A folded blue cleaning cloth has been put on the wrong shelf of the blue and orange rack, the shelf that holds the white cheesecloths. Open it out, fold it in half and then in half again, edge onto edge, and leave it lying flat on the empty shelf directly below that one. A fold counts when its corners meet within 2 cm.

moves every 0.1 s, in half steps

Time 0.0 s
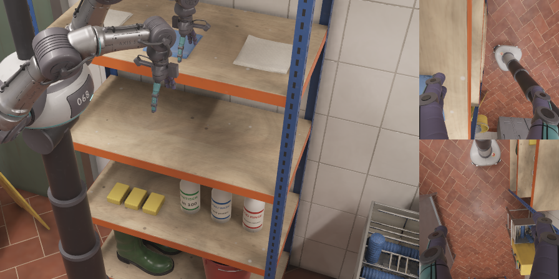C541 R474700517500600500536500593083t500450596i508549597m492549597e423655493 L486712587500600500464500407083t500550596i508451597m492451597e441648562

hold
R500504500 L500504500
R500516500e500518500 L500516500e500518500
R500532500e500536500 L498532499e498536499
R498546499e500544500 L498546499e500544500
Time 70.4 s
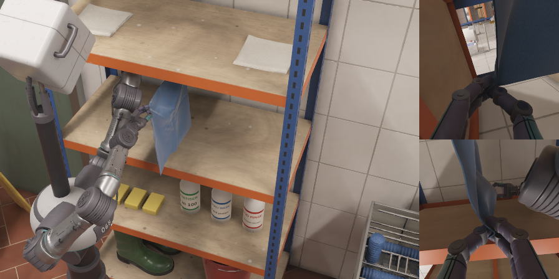C541 R454771594534504594406497534000t500499597i508502598m492499597e426780501 L478771657594511469500595532000t500503597i508499599m492499598e436777616

hold
hold
hold
hold
hold
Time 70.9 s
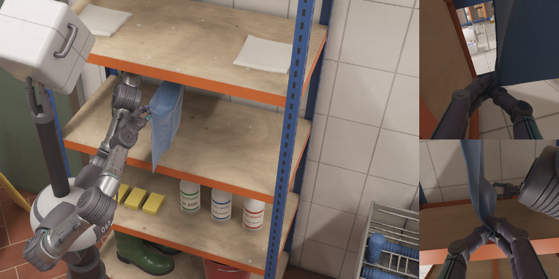C541 R454771594534504594406497534000t500499597i508502598m492499597e426780501 L478771657594511469500595532000t500503597i508499599m492499598e436777616

hold
hold
hold
hold
hold
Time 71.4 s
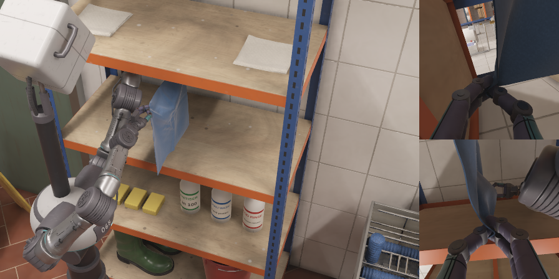C541 R454771594534504594406497534000t500499597i508502598m492499597e426780501 L478771657594511469500595532000t500503597i508499599m492499598e436777616

hold
hold
hold
hold
hold
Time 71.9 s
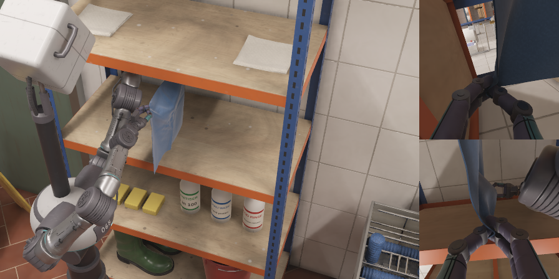C541 R454771594534504594406497534000t500499597i508502598m492499597e426780501 L478771657594511469500595532000t500503597i508499599m492499598e436777616

hold
hold
hold
hold
hold
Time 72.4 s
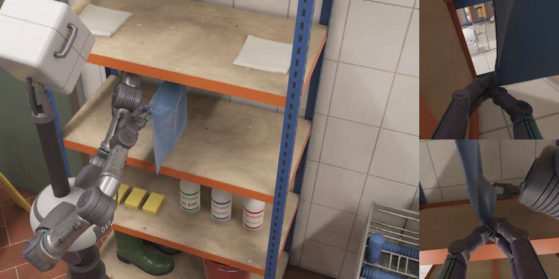C541 R454771594534504594406497534000t500499597i508502598m492499597e426780501 L478771657594511469500595532000t500503597i508499599m492499598e436777616

hold
hold
hold
hold
hold
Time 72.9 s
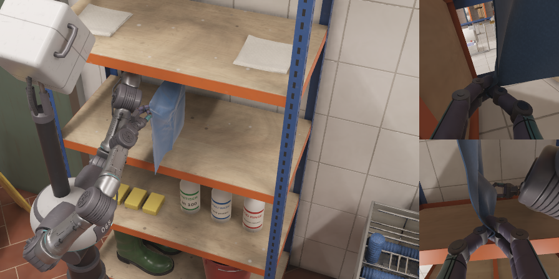C541 R454771594534504594406497534000t500499597i508502598m492499597e426780501 L478771657594511469500595532000t500503597i508499599m492499598e436777616

hold
hold
R524518491506504506500 L524518491489488507500
R545540483511508512500 L548538482477476513500
R557550479512510514500e556570484 L558548477474472517500
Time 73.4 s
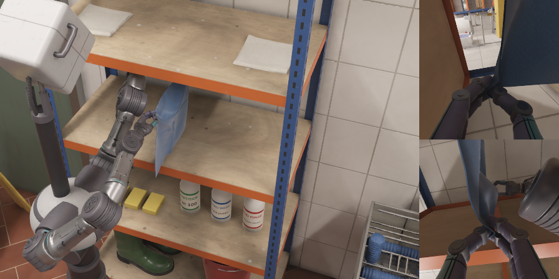C541 R461776592538501593408490538000t500499597i508502598m492499597e430784500 L484776655597514478491597521000t500503597i508499599m492499598e441776611

R557550481510510514500e554580488 L556550478474472517500
R552550483511508512500e547582492 L553550479475474517500
R552552481511508512500e536578493 L553550479479478518500
R550554481508508513500e525568494 L550552481489486520500
R548556482506508513500e519566494 L548554482498494520500
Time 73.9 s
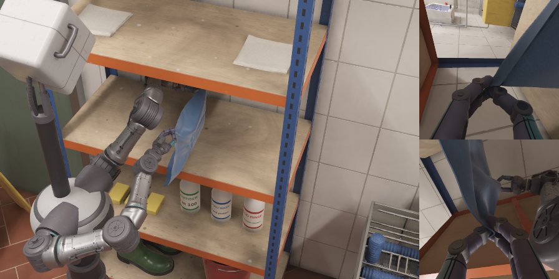C541 R475790587545498589413475543000t500499597i508502598m492499597e441805497 L499790650596528494472596502000t500503597i508499599m492499598e454778598

R545556483505508510500e516568497 L547554484501500521500
R545556483505508510500e511560499 L547554484501500521500
R547558484507508511500e506552500 L547556484501500521500
R547558484507508511500 L546556481501500521500
R545556483507506511500 L546554481501500521500
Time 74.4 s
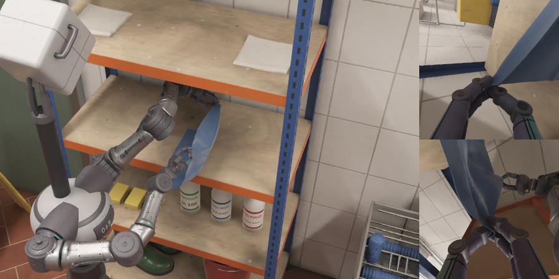C541 R488806583551498586419465547000t500499597i508502598m492499597e444820497 L511806645588547494453588503000t500503597i508499599m492499598e462785594

R546556481505508510500 L548554482502500520500
R544558481503510509500 L546556481500496519500e530536485
R544558483499512508500 L544558481500494519500e532538481
R544558481498512506500 L544556481501492517500
R544558481498512506500 L547556479499490516500
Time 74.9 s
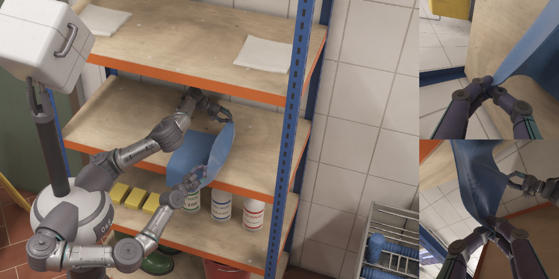C541 R500822577560501580427458554000t500499597i508502598m492499597e443829498 L524822641579562499438579500000t500503597i508499599m492499598e470794590

R544556481498514508500 L545558479499490516500
R544556481498514508500 L545558479501490517500
R542558480498514506500 L544556481501490517500
R540554481498512506500 L542552482499490515500
R525532489499508504500 L525532487499494508500
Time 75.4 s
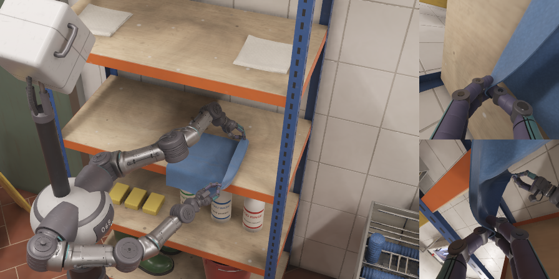C541 R512837572569506573437456563000t500500597i508502598m492499597e442834502 L536837635569572505428569494000t500503597i508499599m492499598e474804587

L508510494501498504500
R501500498
L499498502500500500500
L499500502
hold
hold
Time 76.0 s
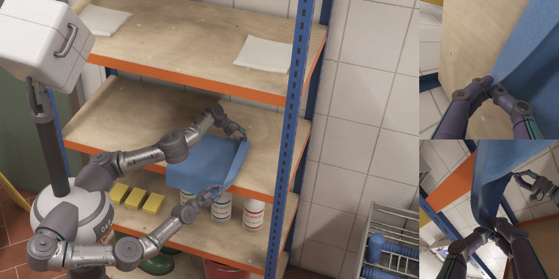C541 R512837572569506572437456564000t500500597i508502598m492499597e442835503 L536837635568573506427568494000t500503597i508499599m492499598e474806587

R512508489511504512500 L510508489e504516493
R524518478520510523500 L525516476
R528520473523514526500 L530520472
R525518475523512526500 L525518475
R516512484515508518500 L516512484
